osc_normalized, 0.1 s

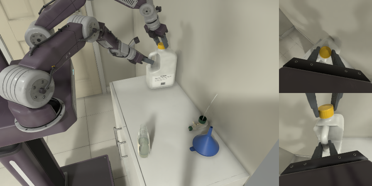R 574 239 973, 79 23 -57, 28 -96 0, 24. L 642 232 1069, 43 24 -87, 49 -87 0, 47. Camera 247 -672 1529, 21 74 -64, 96 -29 -3

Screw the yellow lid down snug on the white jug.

[0.000, 0.000, 0.000, 0.000, 0.000, 0.000, 0.99, 0.000, 0.001, 0.003, 0.009, -0.002, -0.155, 0.33]
